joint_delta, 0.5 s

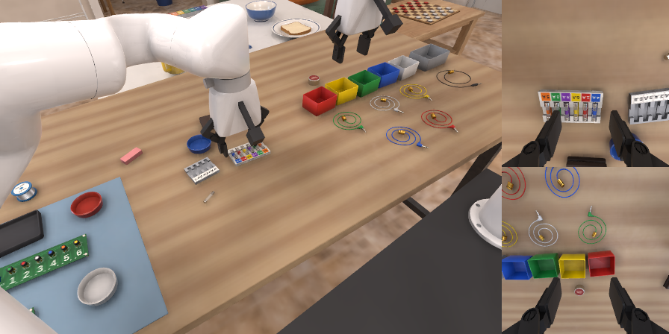R joints 11 -6 -7 124 -1 62 -170, 497 -303 165, 0 0 -100, 11 99 0, 66. L joints 155 -61 -99 104 -63 75 -114, 506 17 40, 0 0 -100, 11 99 0, 66. Camera 54 255 476, 60 -36 -71, -55 -83 -5

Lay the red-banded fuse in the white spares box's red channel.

L430547602531559561499501
